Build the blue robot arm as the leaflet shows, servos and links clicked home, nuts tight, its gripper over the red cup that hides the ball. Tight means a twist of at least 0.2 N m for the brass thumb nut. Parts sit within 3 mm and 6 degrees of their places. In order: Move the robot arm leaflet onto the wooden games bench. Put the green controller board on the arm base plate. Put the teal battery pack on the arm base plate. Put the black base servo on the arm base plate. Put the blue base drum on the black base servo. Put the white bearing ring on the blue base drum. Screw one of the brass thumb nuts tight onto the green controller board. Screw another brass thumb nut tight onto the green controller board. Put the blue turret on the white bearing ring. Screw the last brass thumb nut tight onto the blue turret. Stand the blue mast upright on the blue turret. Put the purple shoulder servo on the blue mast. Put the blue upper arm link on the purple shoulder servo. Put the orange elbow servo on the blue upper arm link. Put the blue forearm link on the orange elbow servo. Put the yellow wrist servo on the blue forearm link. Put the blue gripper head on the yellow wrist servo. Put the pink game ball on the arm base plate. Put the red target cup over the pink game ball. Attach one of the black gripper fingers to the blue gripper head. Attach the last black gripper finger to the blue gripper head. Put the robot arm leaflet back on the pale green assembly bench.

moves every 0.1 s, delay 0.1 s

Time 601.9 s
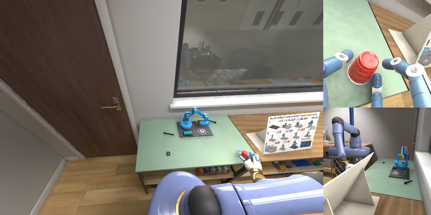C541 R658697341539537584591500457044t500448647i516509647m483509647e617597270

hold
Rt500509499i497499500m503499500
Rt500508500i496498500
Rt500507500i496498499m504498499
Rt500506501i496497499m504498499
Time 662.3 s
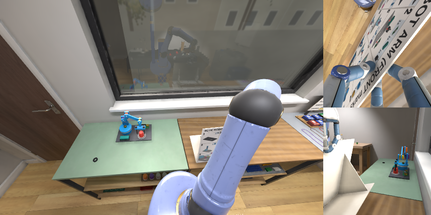C541 R611629350501600497488503599000t500488645i506502645m495502646e554544299

R500489500i483491488
R500491500
hold
hold
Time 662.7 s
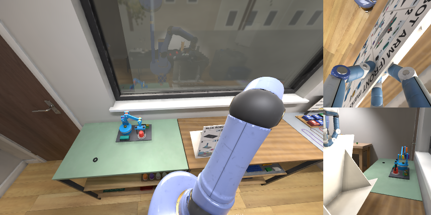C541 R611624350500600496488504599000t500488645i506502645m495502646e554544298

hold
hold
hold
hold
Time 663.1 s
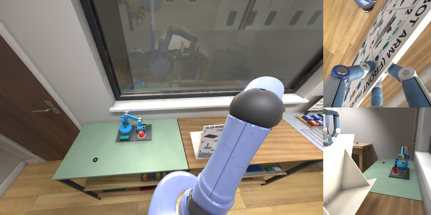C541 R611624350500600496488504599000t500488645i506502645m495502646e554544298

hold
R490499499
R479499497
R471499496
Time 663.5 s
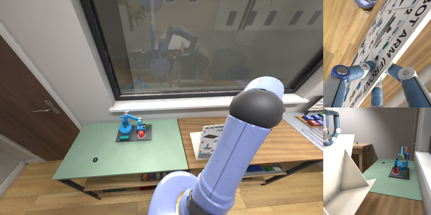C541 R610624350500600496488504599000t500488645i506502645m495502646e553543297

R467498496
R461498496
R454498494
R451498493500501500500
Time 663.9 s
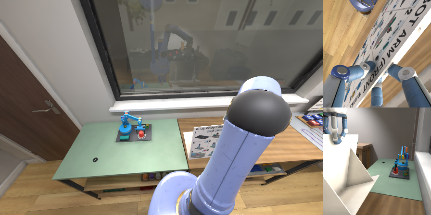C541 R595624349501600497488503599000t500488645i506502645m495502646e546539289

R449498494
R449498494
R449498494
R449498494499501501500
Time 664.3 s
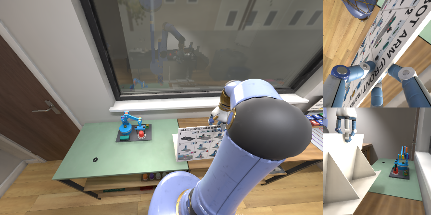C541 R573623346501600497489503599000t500488645i506502645m495502646e540536277

R449498494
R449499494
R449499494
R449498494
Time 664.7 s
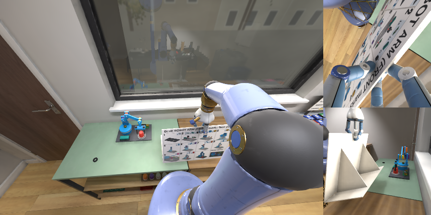C541 R551623343501600497490503599000t500488645i506502645m495502646e537535269

R449498495
R449498495500501501500
R449499494
R449499494
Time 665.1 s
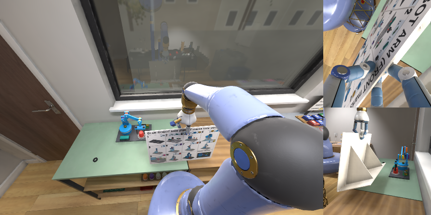C541 R528623341501600497490503599000t500488645i506502645m495502646e535534266

R449498495
R448498495
R449499494500501501500
R449499494
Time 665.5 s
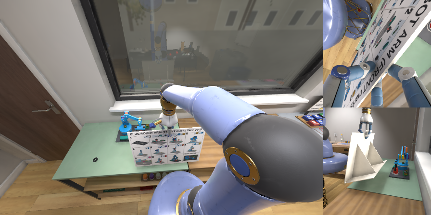C541 R506623338501600497490503599000t500488645i506502645m495502646e533534268

R449498495
R449499495
R449499495
R450499495499501501500
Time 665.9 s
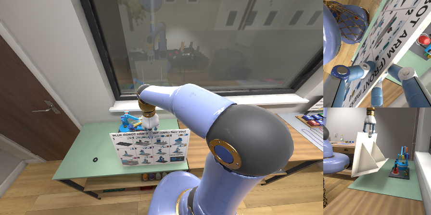C541 R484623335501600497491503600000t500488645i506502645m495502646e529535275

R452498495
R457499496
R463499496
R467499497
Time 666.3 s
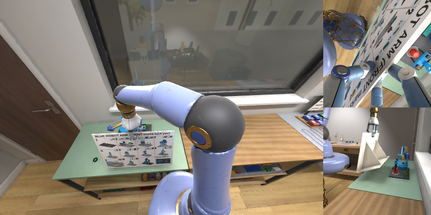C541 R463622333501600496492504600000t500488645i506502645m495502646e521538284

R472501497
R481507498
R490512499
R496512500
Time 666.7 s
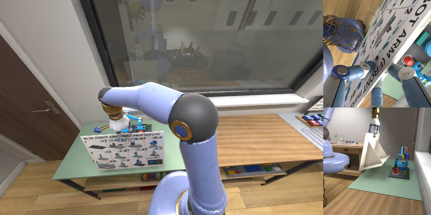C541 R451624332501600496492504600000t500488645i506502645m495502646e515541289

R500509500
R501504500
hold
hold
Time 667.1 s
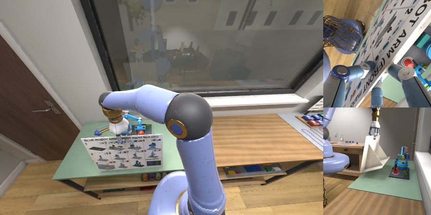C541 R450628332500600496492504600000t500488645i506502645m495502646e514542290

R500502501
R500506503
R500509504
R500510504
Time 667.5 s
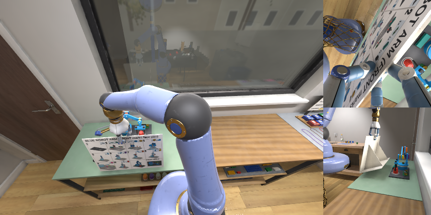C541 R450630332500600496492504600000t500488645i506502645m495502646e513542291

R500508504
R500505503
R501502501
R501500500
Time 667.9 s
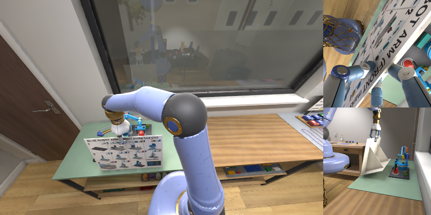C541 R450634334500600496492504600000t500488645i506502645m495502646e512543293

hold
hold
R500500500
R500501500
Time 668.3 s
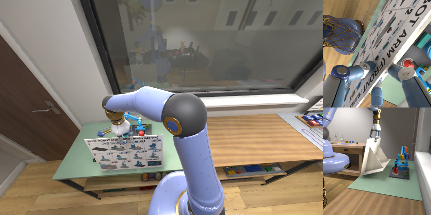C541 R450634334500600496492504600000t500488645i506502645m495502646e512543293

R500502500
R500502499
R501502499
R501503500
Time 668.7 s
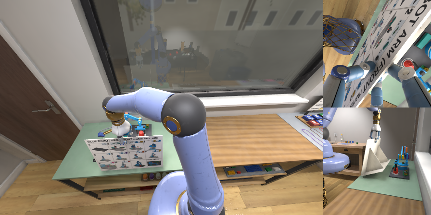C541 R450635334500600496492504600000t500488645i506502645m495502646e512543293

R500502501
R500502500
R500502500
R500502500
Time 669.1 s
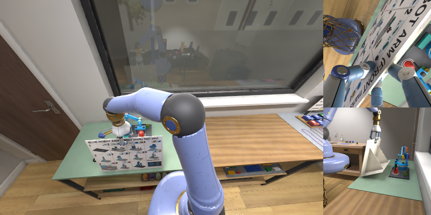C541 R450637334500600496492504600000t500488645i506502645m495502646e512544293

R500502500
R500502500
R501502500
R500499500
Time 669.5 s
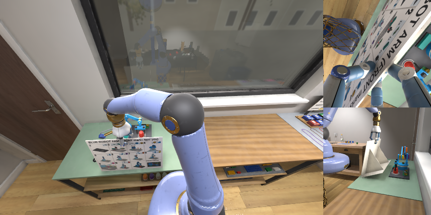C541 R450638334500600496492504600000t500488645i506502645m495502646e511544294

R500498499
hold
R501499500
hold
hold
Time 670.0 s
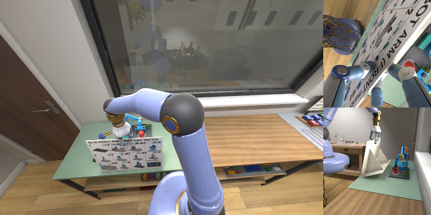C541 R450638334500600496492504600000t500488645i506503645m495502646e511544294

R500500503
R500501507499501500500
R500502511498501500500
R499503513497500500500
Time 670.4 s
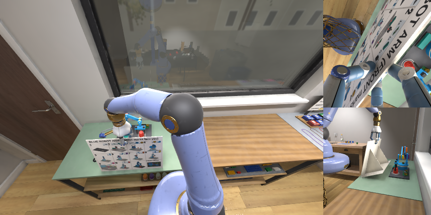C541 R450638336500600496493504600000t500488645i506503645m495502646e511544295

R499504515496500500500
R499505517496500500500
R499506519496500500500
R499506519496500499500
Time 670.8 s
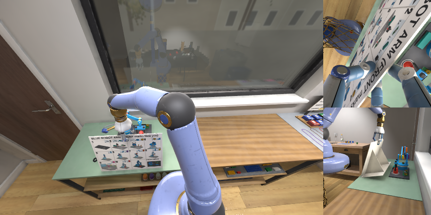C541 R449640342501599490493510599000t500488645i506503645m495502646e509548301

R499506518496500499500
R499507517496500500500
R499507515496500501500
R499507514497500500500
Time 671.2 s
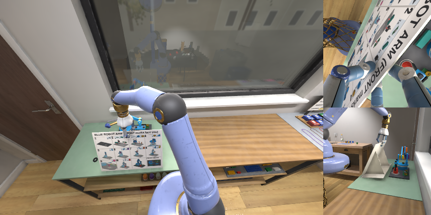C541 R449643350502599483493517598000t500488645i506503646m495502646e506555309

R499506512498500500500
R499505510498500500500
R499504508498500500500
R499504507498500500500
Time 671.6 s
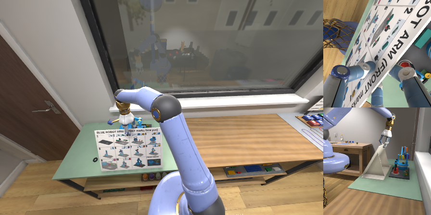C541 R448646355502598479493521597000t500489645i506503646m495503646e504560315

R500504506
R500505506499500500500
R500505505
hold
